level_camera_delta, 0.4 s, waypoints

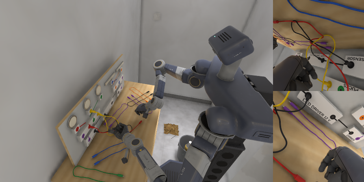R 58 818 785, 7 99 12, -83 -1 56, 11, tips 17 29 107, 18 66 108, 6 43 75, -10 40 66, -21 39 60. L -140 711 577, -89 -10 43, -27 -64 -72, 19, tips 16 -23 106, 17 -71 107, 6 -44 74, -10 -40 66, -22 -39 59. Base. Camera 878, 1 59 80, 100 -2 0

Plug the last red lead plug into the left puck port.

R500506500500500500501t500500500i500500501m499500500r500499500l500500500 L519466486541507486498t501499500i501505500m499500500r500500501l500500500 B500500500
